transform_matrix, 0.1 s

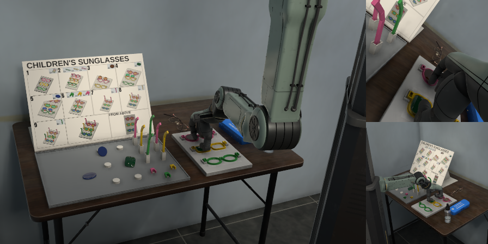R 347 -366 19, 3 -4 -100, 67 -74 5, 24, tips 23 26 128, 22 87 130, 8 53 90, -13 49 79. Base. Camera 8 897 722, 27 -86 -43, -94 -33 6
matrix: 0.743 0.669 0.030 0.347 0.669 -0.742 -0.043 -0.366 -0.006 0.052 -0.999 0.019; gripper: 0.024; thumb: 0.023 0.026 0.128; index: 0.022 0.087 0.130; middle: 0.008 0.053 0.090; ring: -0.013 0.049 0.079
base: 0.000 0.000 0.000

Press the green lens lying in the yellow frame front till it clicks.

matrix: 0.731 0.682 0.027 0.351 0.682 -0.729 -0.054 -0.363 -0.017 0.058 -0.998 0.055; gripper: 0.022; thumb: 0.023 0.026 0.129; index: 0.022 0.086 0.130; middle: 0.008 0.052 0.090; ring: -0.013 0.048 0.080
